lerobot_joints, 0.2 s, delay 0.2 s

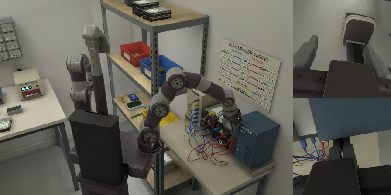R joints 71 20 -4 106 14 40 -35, 244 -604 247, 26 -25 -93, -70 -71 0, 9. L joints 15 5 -12 132 0 54 -15, 322 257 241, 0 0 -100, 0 -100 0, 94. Torso joints 652. Base. Camera -995 -553 1138, 81 29 -51, 31 -95 -4
{"right_j1.pos": 70.6, "right_j2.pos": 19.8, "right_j3.pos": -3.9, "right_j4.pos": 105.5, "right_j5.pos": 14.3, "right_j6.pos": 40.2, "right_j7.pos": -35.2, "right_grip.pos": 10, "left_j1.pos": 14.8, "left_j2.pos": 5.4, "left_j3.pos": -12.1, "left_j4.pos": 132.4, "left_j5.pos": 0.0, "left_j6.pos": 54.2, "left_j7.pos": -14.8, "left_grip.pos": 100, "t1.pos": 652.2, "forward.pos": 0.0, "left.pos": 0.0, "turn_left.pos": 0.0}

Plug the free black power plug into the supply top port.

{"right_j1.pos": 70.6, "right_j2.pos": 19.8, "right_j3.pos": -3.9, "right_j4.pos": 105.5, "right_j5.pos": 14.3, "right_j6.pos": 40.3, "right_j7.pos": -35.2, "right_grip.pos": 38, "left_j1.pos": 14.8, "left_j2.pos": 5.4, "left_j3.pos": -12.1, "left_j4.pos": 132.4, "left_j5.pos": 0.0, "left_j6.pos": 54.2, "left_j7.pos": -14.8, "left_grip.pos": 100, "t1.pos": 652.2, "forward.pos": 0.1, "left.pos": -0.1, "turn_left.pos": 0.0}
